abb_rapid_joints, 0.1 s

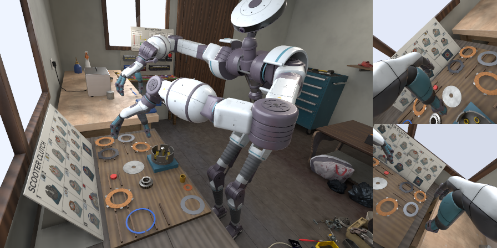R joints 145 82 -122 129 -115 63 -126, 600 -367 286, 0 1 -100, 100 0 0, 86, tips 22 5 153, 30 111 155, 6 112 154. L joints 104 34 -88 110 51 -67 57, 707 -43 196, 1 0 -100, -90 44 -1, 119, tips 22 13 152, 30 -130 153, 6 -127 154. Torso joints 483. Base. Camera 953 734 647, -51 -74 -44, -84 53 8
T_ROB_R: MoveAbsJ [145.3,82.0,-122.1,129.1,-115.2,62.8,-126.1], vmax, fine, tool0;
T_ROB_R: g_MoveTo 86.0;
T_ROB_R: Set_thumb [21.7,4.9,153.3];
T_ROB_R: Set_index [29.9,110.9,154.8];
T_ROB_R: Set_middle [5.8,111.7,154.4];
T_ROB_L: MoveAbsJ [103.8,33.7,-88.3,110.3,51.0,-67.0,56.9], vmax, fine, tool0;
T_ROB_L: g_MoveTo 119.0;
T_ROB_L: Set_thumb [21.7,13.2,151.9];
T_ROB_L: Set_index [30.0,-129.9,153.4];
T_ROB_L: Set_middle [5.5,-127.2,154.1];
Set_torso [482.9];
Set_base [0.0,0.0,0.0];

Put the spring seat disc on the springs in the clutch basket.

T_ROB_R: g_MoveTo 86.2;
T_ROB_R: Set_thumb [21.8,4.9,153.2];
T_ROB_R: Set_index [29.9,110.6,154.7];
T_ROB_R: Set_middle [5.8,112.0,154.3];
T_ROB_L: Set_thumb [21.9,13.5,151.9];
T_ROB_L: Set_index [29.6,-130.0,153.0];
T_ROB_L: Set_middle [5.5,-130.0,155.0];
Set_base [0.0,-0.1,0.0];
